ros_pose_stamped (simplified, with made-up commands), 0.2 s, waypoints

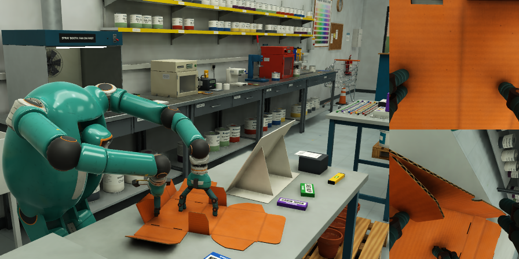R 408 -43 874, -36 59 -72, -39 61 69, 110, tips 0 -65 146, 12 63 147, -12 63 147. L 555 26 818, 0 0 -100, 100 -1 0, 111, tips 0 64 145, 12 -62 146, -12 -66 147. Base. Camera 990 -1254 1438, -33 92 -23, 94 34 1
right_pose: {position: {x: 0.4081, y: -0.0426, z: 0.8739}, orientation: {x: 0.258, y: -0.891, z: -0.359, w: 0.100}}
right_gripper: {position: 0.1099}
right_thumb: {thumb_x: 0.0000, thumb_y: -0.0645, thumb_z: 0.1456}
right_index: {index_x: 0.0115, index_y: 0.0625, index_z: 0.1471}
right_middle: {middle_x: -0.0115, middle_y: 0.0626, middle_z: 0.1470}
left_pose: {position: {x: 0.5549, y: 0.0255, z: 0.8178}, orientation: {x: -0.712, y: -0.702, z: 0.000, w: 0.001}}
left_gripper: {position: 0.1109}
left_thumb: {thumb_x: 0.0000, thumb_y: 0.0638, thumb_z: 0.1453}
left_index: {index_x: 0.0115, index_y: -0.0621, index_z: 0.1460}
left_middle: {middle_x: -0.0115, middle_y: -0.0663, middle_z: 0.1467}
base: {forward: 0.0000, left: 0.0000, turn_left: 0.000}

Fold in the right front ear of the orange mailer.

right_pose: {position: {x: 0.3975, y: -0.0386, z: 0.8727}, orientation: {x: 0.298, y: -0.879, z: -0.354, w: 0.117}}
right_gripper: {position: 0.1084}
right_thumb: {thumb_x: 0.0000, thumb_y: -0.0628, thumb_z: 0.1453}
right_index: {index_x: 0.0115, index_y: 0.0619, index_z: 0.1468}
right_middle: {middle_x: -0.0115, middle_y: 0.0619, middle_z: 0.1468}
left_pose: {position: {x: 0.5514, y: 0.0266, z: 0.8003}, orientation: {x: -0.712, y: -0.702, z: -0.001, w: 0.003}}
left_gripper: {position: 0.0958}
left_thumb: {thumb_x: 0.0000, thumb_y: 0.0602, thumb_z: 0.1463}
left_index: {index_x: 0.0115, index_y: -0.0597, index_z: 0.1471}
left_middle: {middle_x: -0.0115, middle_y: -0.0639, middle_z: 0.1477}
